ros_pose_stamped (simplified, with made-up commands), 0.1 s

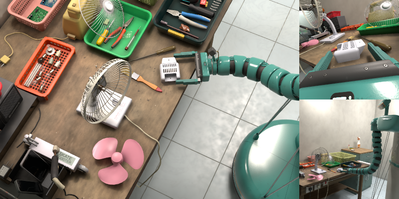R 489 -383 28, 96 -26 -2, -26 -96 0, 110. Camera 850 459 1567, -12 -43 -89, -95 31 -2
pose: {position: {x: 0.4887, y: -0.3827, z: 0.0283}, orientation: {x: 0.709, y: -0.095, z: 0.692, w: 0.094}}
gripper: {position: 0.1100}

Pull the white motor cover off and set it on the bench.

pose: {position: {x: 0.4854, y: -0.3817, z: 0.0304}, orientation: {x: 0.709, y: -0.095, z: 0.692, w: 0.094}}
